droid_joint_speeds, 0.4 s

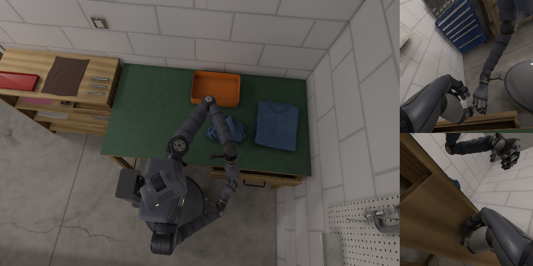R joints 3 -1 -36 67 128 -41 -131, 410 168 693, 34 80 -50, 19 46 87, 8, tips 15 36 124, 21 58 126, 4 59 125, -13 59 122, -27 61 109. L joints 73 68 -70 136 92 -66 -7, 359 161 953, -2 9 -100, -29 95 9, 22, tips 15 -28 124, 21 -66 125, 5 -65 125, -13 -66 122, -27 -68 109. Torso joints 650. Base. Camera 223 -147 2361, -3 36 -93, 99 10 0

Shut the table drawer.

[0.08, -0.03, -0.14, -0.09, 0.19, 0.09, -0.14, 0.87, 0.000, 0.000, 0.000, 0.000, 0.000, 0.000, 0.000, 0.000, 0.000, 0.000, 0.000, 0.000, 0.000, 0.000, 0.000, 0.00, 0.00, 0.00, 0.00, 0.00, 0.00, 0.00, 0.77, 0.000, 0.000, 0.000, 0.000, 0.000, 0.000, 0.000, 0.000, 0.000, 0.000, 0.000, 0.000, 0.000, 0.000, 0.000, -0.001, 0.000, 0.000, 0.000]
